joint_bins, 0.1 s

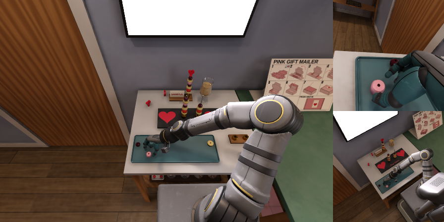R joints 39 46 59 132 26 8 -63, 332 233 35, -34 26 -90, 61 79 0, 22, tips 13 16 105, 13 63 105, 6 37 62. Torso joints 548. Base. Head -1 50. Camera 17 158 697, 65 -1 -76, -1 -100 0

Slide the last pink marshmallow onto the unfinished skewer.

127 130 127 128 127 125 127 49 128 130 128 128 126 128 128 128 127 128 128 128 128 128 128
